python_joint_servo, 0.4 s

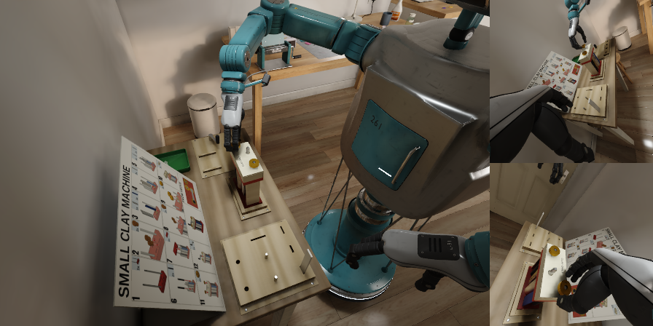R joints 116 52 -109 105 104 -46 -10, 514 -170 205, 0 -1 -100, 54 84 0, 37, tips 14 21 124, 23 72 125, 6 72 125. L joints 81 85 -58 129 99 -66 -1, 399 281 252, 1 0 -100, -69 72 0, 84, tips 15 3 124, 21 -96 125, 4 -96 125. Torso joints 282. Base. Camera 658 339 667, -22 -65 -72, -94 35 -3
right.servo_j([2.020, 0.906, -1.904, 1.831, 1.823, -0.800, -0.167])
right.gripper.move(0.037)
right.move_thumb(0.014, 0.021, 0.124)
right.move_index(0.023, 0.072, 0.125)
right.move_middle(0.006, 0.072, 0.125)
left.servo_j([1.422, 1.477, -1.004, 2.257, 1.733, -1.148, -0.022])
left.gripper.move(0.084)
left.move_thumb(0.015, 0.003, 0.124)
left.move_index(0.021, -0.096, 0.125)
left.move_middle(0.004, -0.096, 0.125)
torso.move(0.282)
base.move(0.000, 0.000, 0.000)

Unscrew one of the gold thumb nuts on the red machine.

right.servo_j([2.160, 0.851, -2.055, 2.046, 1.229, -0.885, 0.976])
right.gripper.move(0.038)
right.move_thumb(0.015, 0.020, 0.124)
right.move_index(0.023, 0.073, 0.125)
right.move_middle(0.006, 0.073, 0.125)
left.servo_j([1.417, 1.476, -1.008, 2.255, 1.728, -1.144, -0.023])
left.gripper.move(0.085)
torso.move(0.284)
